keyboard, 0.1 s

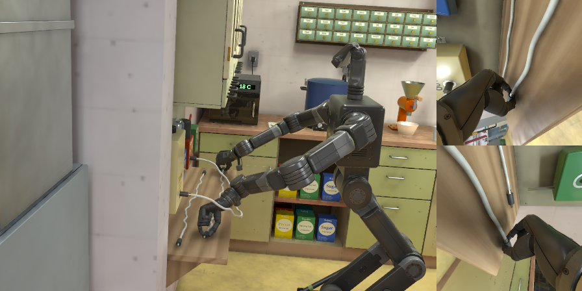R 74 777 2480, 5 73 68, -100 0 8, 5, tips 15 33 124, 16 60 126, 7 45 62, -10 43 56, -22 42 51. L 4 781 1692, -12 73 -67, 99 0 -17, 3, tips 15 -34 123, 17 -61 124, 7 -44 70, -9 -40 62, -21 -39 56. Base. Camera 794, 2 25 97, 100 -6 0

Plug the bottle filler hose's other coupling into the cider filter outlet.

R> x5 L> x3 index 0 1 -1 middle 0 0 -2 ring -1 0 -2
